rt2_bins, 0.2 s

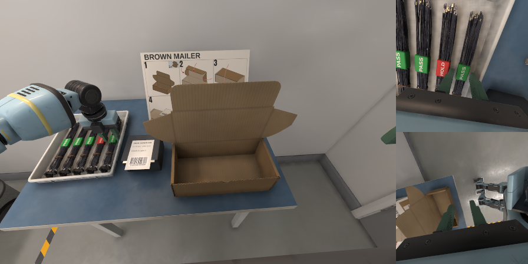R 284 -259 373, 0 0 -100, -100 0 0, 36. L 626 309 29, 1 0 -100, 5 -100 0, 36. Base. Camera 193 -5 526, 66 -4 -75, -6 -100 0

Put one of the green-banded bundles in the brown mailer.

0 128 128 128 128 128 128 172 128 128 124 128 128 128 171 128 128 128
